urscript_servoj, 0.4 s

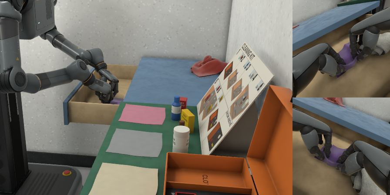R joints 5 25 -70 105 -22 -55 88, 368 70 711, 0 34 -94, 100 6 2, 0, tips 18 37 123, 24 53 126, 6 52 122, -14 42 56. L joints -21 40 -35 121 14 -37 36, 370 135 709, -6 -33 -94, -97 22 -1, 0, tips 17 -39 124, 24 -54 126, 6 -55 123, -14 -43 56. Torso joints 653. Base. Camera 684 -1485 1336, -7 93 -36, 100 9 3
servoj([0.0800, 0.4397, -1.2271, 1.8318, -0.3900, -0.9628, 1.5318]) # right
rq_move(255) # right
set_thumb([0.018, 0.037, 0.123]) # right
set_index([0.024, 0.053, 0.126]) # right
set_middle([0.006, 0.052, 0.122]) # right
set_ring([-0.014, 0.042, 0.056]) # right
servoj([-0.3715, 0.7059, -0.6171, 2.1074, 0.2509, -0.6481, 0.6202]) # left
rq_move(255) # left
set_thumb([0.017, -0.039, 0.124]) # left
set_index([0.024, -0.054, 0.126]) # left
set_middle([0.006, -0.055, 0.123]) # left
set_ring([-0.014, -0.043, 0.056]) # left
set_torso([0.653])
set_base([0.000, 0.000, 0.0000])

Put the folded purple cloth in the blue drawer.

servoj([0.0800, 0.4398, -1.2271, 1.8306, -0.3899, -0.9625, 1.5320]) # right
rq_move(179) # right
set_thumb([0.017, 0.023, 0.124]) # right
set_index([0.025, 0.070, 0.124]) # right
set_middle([0.006, 0.071, 0.124]) # right
set_ring([-0.013, 0.041, 0.066]) # right
servoj([-0.3712, 0.7066, -0.6171, 2.1070, 0.2515, -0.6489, 0.6198]) # left
rq_move(181) # left
set_thumb([0.017, -0.023, 0.124]) # left
set_index([0.025, -0.070, 0.124]) # left
set_middle([0.006, -0.070, 0.125]) # left
set_ring([-0.013, -0.041, 0.066]) # left
set_base([0.000, 0.000, 0.0003])
